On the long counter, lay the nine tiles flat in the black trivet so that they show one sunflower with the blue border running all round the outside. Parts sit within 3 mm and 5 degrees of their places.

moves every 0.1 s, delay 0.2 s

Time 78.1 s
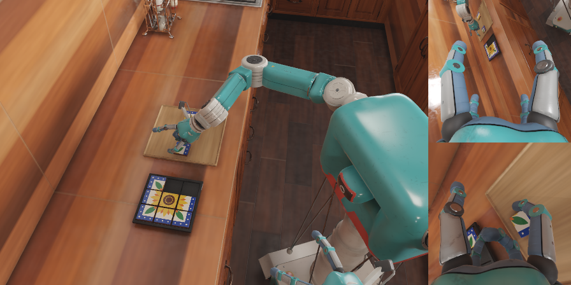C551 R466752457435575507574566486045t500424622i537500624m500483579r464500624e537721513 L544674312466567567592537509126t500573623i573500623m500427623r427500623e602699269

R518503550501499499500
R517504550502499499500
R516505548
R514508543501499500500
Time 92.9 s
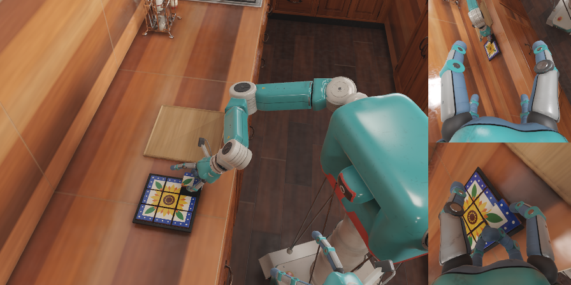C551 R483756418437577512576564486045t500424622i531500625m500483579r470500626e526728483 L544674312466567566592537510126t500573623i573500623m500427623r427500623e602699269

hold
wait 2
R501501500
R500504500499499501500
R500505501
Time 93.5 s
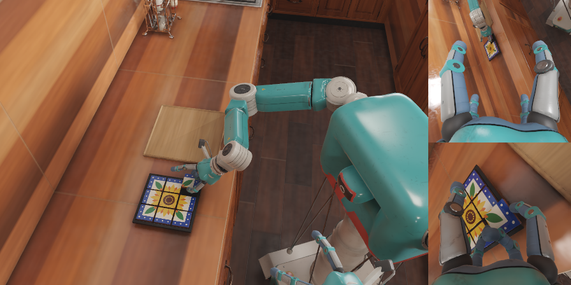C551 R483757418437577512576564486045t500424622i531500625m500483579r470500626e526729483 L544674312466567566592537510126t500573623i573500623m500427623r427500623e602699269

R501504501
R501502500
R501501500
hold
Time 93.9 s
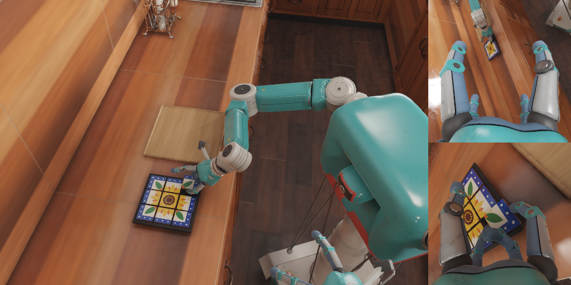C551 R482759419437577511575564486045t500424622i531500625m500483579r470500626e527730484 L544674312466567566592537510126t500573623i573500623m500427623r427500623e602699269

hold
hold
Ri506500500r494500500
Ri507500500r493500500
Ri507500500r493500500
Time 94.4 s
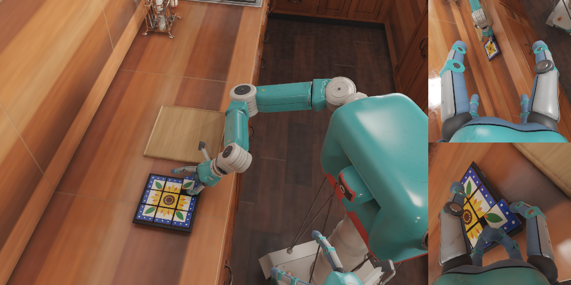C551 R482760418437577510575564486045t500424622i531500625m500483579r469500626e527730484 L544674312466567566592537510126t500573623i573500623m500427623r427500623e602699269

Ri503500499r496500499
Ri500500499r499500499
Rr500500499
Ri499500499r501500499
hold
